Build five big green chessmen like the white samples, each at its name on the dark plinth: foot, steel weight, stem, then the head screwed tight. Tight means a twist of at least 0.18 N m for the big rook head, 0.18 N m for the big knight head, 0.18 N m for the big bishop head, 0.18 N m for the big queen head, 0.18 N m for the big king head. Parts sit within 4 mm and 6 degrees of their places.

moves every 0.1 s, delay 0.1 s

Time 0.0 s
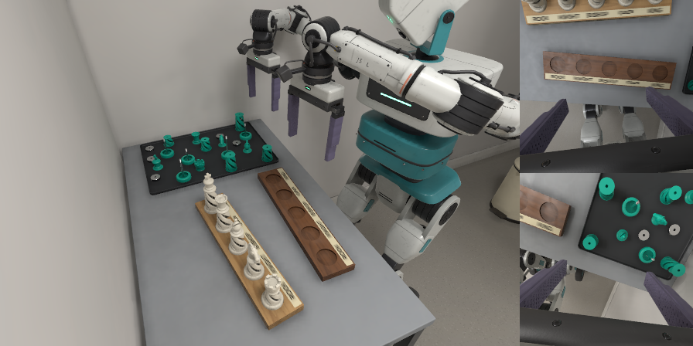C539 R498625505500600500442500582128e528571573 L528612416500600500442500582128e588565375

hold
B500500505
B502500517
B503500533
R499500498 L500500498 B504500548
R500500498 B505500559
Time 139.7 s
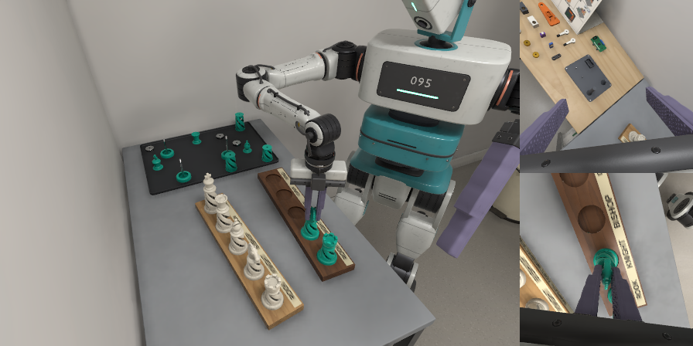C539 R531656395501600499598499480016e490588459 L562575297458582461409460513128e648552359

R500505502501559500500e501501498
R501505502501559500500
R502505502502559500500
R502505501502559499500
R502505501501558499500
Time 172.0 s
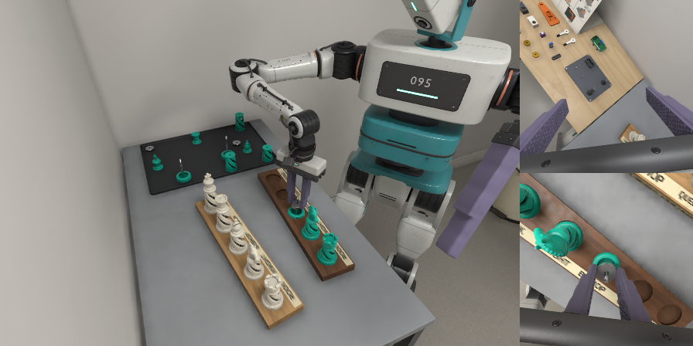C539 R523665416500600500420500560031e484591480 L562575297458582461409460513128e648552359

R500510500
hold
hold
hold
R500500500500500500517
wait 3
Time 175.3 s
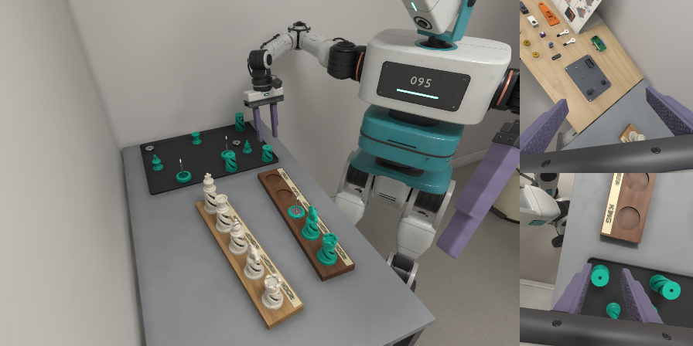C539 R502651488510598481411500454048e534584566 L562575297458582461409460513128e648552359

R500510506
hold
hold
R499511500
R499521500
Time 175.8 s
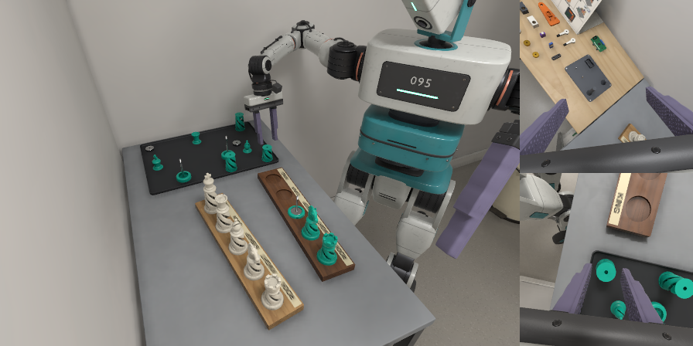C539 R502657492510598481412500453048e537583567 L562575297458582461409460513128e648552359

R499522500
R499518500e496503499
R500510500e497503499
R500503500e501502499
hold
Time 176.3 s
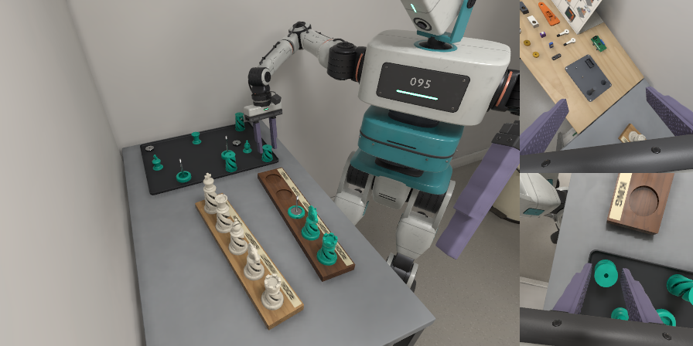C539 R502666492510598482412500453048e535584566 L562575297458582461409460513128e648552359

hold
R500500500500500500460
R500500500500500500460
R500500500500500500460
R500500500500500500460
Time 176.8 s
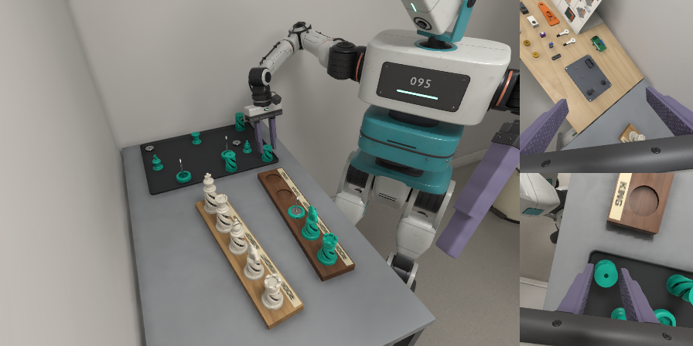C539 R502666492510598482412500453036e535584566 L562575297458582461409460513128e648552359

R500500500500500500490
R500500500500500500490
R500497499500500500490
R500482492
R500467482
R500470467e469502487
R500480453e453504479
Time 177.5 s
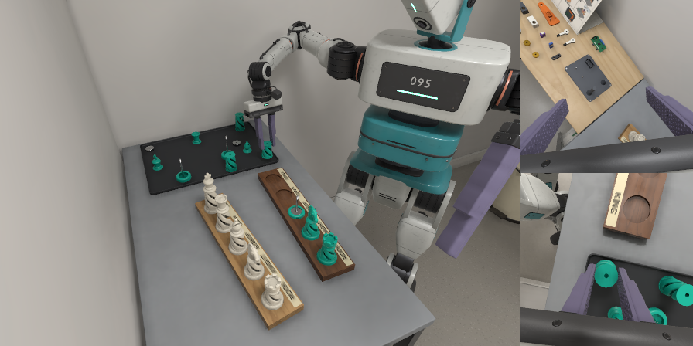C539 R502661489509598481412500453035e532583565 L562575297458582461409460513128e648552359

R499485447e445502469
R500487446e446500462
R503487446e450499458
R506486446
R511486448
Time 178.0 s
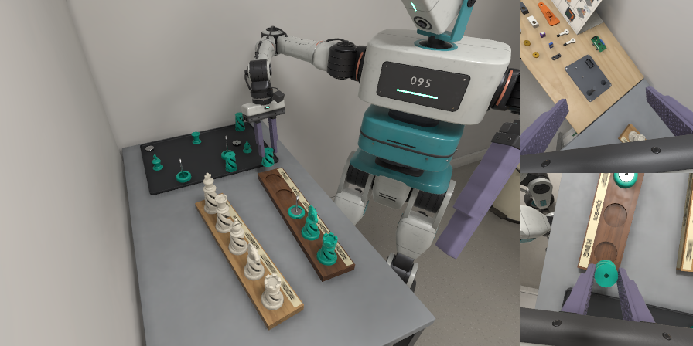C539 R503650460510598482412500453035e504584547 L562575297458582461409460513128e648552359

R516486449
R520486451
R523486452
R526486453e482490443
R527488455e487489443
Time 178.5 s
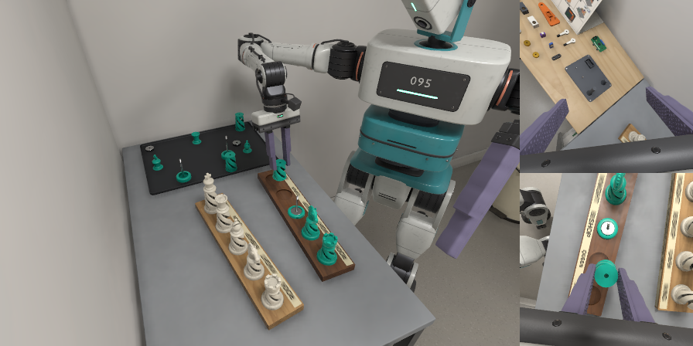C539 R512642432509598482412500453035e486582517 L562575297458582461409460513128e648552359

R523497464
R517508474
R508508486
hold
R500500500
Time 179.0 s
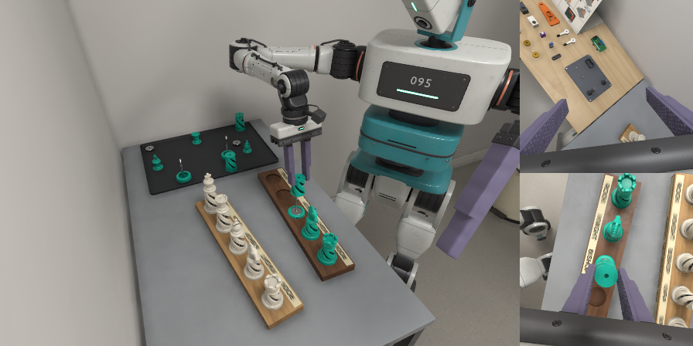C539 R523641415510598482412500453035e483580494 L562575297458582461409460513128e648552359

hold
hold
R500504500
R500509500
R500512501
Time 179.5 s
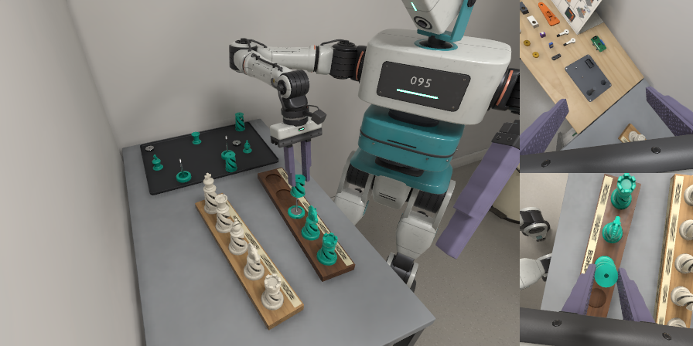C539 R523642415510598481412500453035e483580495 L562575297458582461409460513128e648552359

R500514501
R499523500
R500532500
R500531500
R500524500
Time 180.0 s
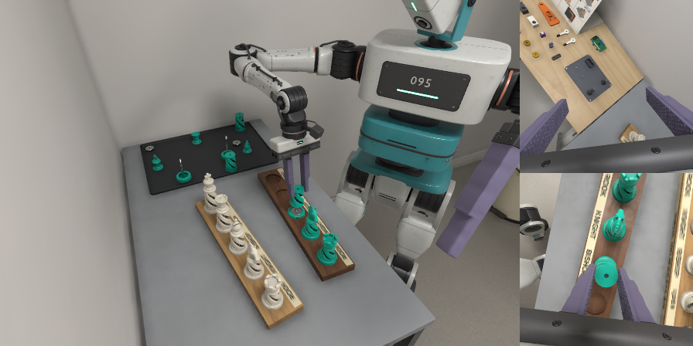C539 R523654415510598482412500453035e483585495 L562575297458582461409460513128e648552359

R500513500
hold
hold
R500501500501500500514
R500501500501500500510
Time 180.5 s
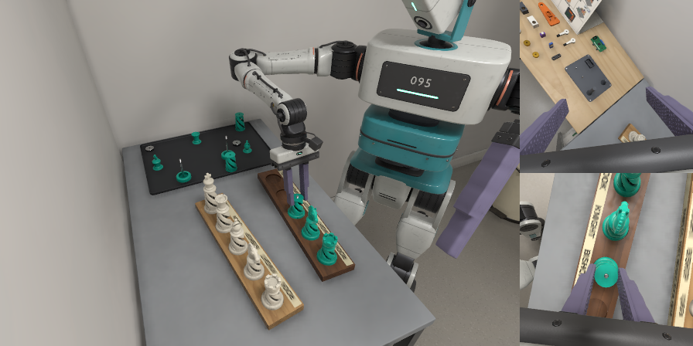C539 R523660415510598481412500453035e483587495 L562575297458582461409460513128e648552359

hold
hold
hold
hold
R499496501
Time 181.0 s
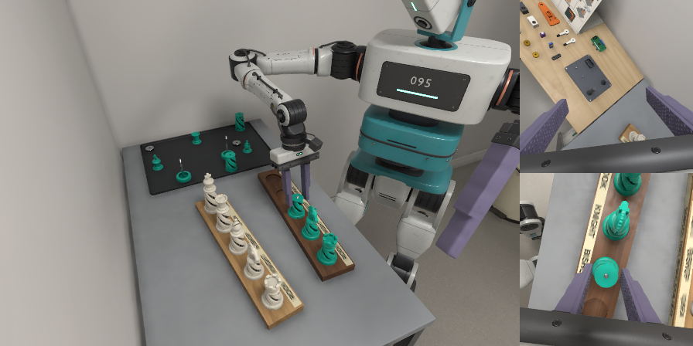C539 R523660415510598482412500453045e483587494 L562575297458582461409460513128e648552359

R497482505
R493469511
R486475522501504501500e502488527
R479489533503508501500
R474499541503510501500
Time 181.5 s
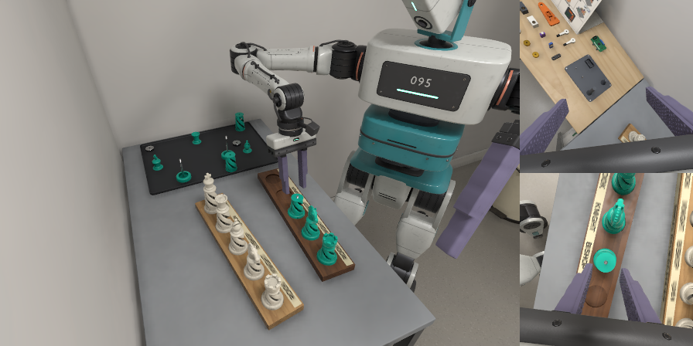C539 R520651421508598482411499455045e483583501 L562575297458582461409460513128e648551359

R471503545503510501500
R471504546504509501500
R472504546504509501500
R473504547504509501500e524503545
R475503549504509501500e527503543
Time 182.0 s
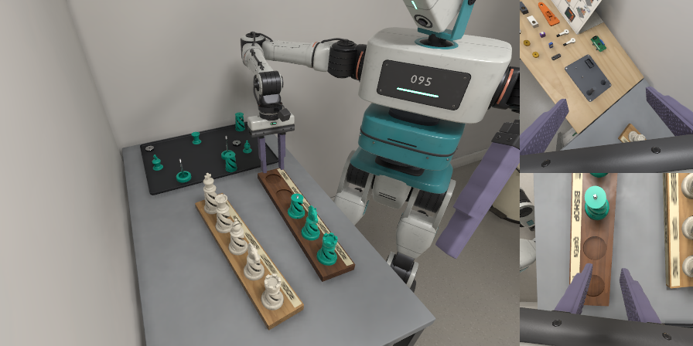C539 R504651445504599487404500472045e491583528 L562575297458582461409460513128e649551358

R477503549504510501500e529502540
R480503550504510501500e531501537
R482504551504509500500e534502534 Le500501499
R484504552504509500500e535501530
R486504552504510500500e535499527
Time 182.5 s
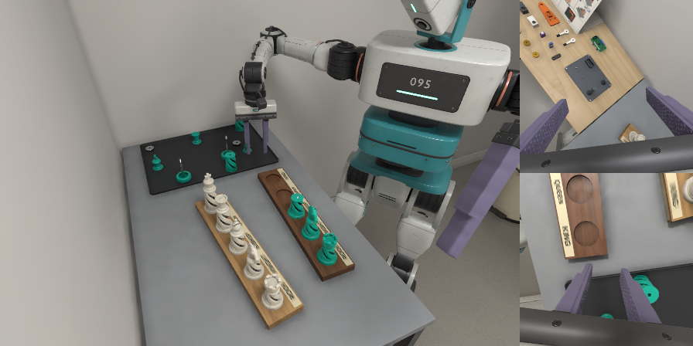C539 R491653472501600492401500490045e508584550 L562575297458582461409460513128e648552359

R487504552504510500500e534498523
R487503552504509501500e533498519
R487504549504509501500e529498515
R490512537503507500500
R494518524502504500500
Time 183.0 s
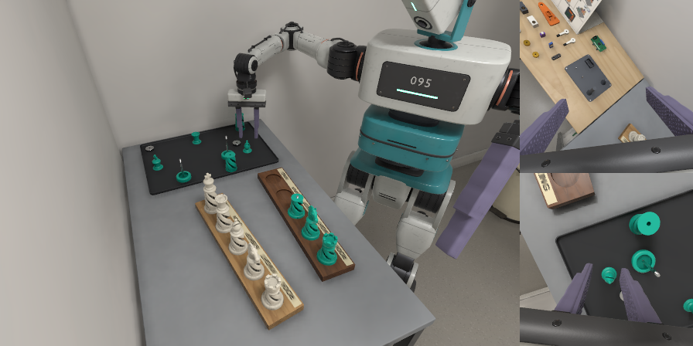C539 R484655498500600498400500506045e527584563 L562575297458582461409460513128e648552359

R497513511
hold
hold
hold
R500514500
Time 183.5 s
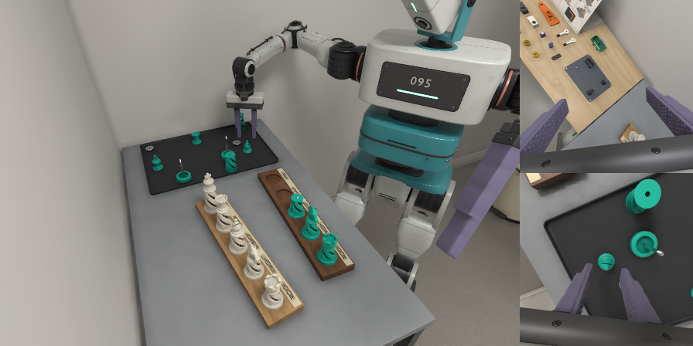C539 R482660507500600500401500512045e530583564 L562575297458582461409460513128e648552359

R500528500e495503499
R499530500e494504498
R499525500e495503498 Le499501499
R501514501 Le503497501
hold
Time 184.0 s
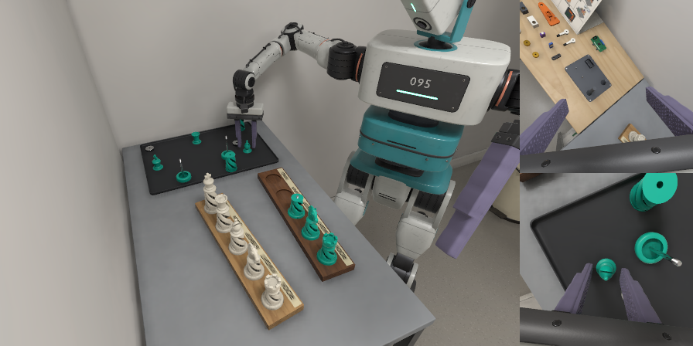C539 R482672507500600500401500512045e527584563 L562575297458582461409460513128e648552359

R500500500
hold
R500500500500500500460
R500500500500500500460
R500500500500500500460
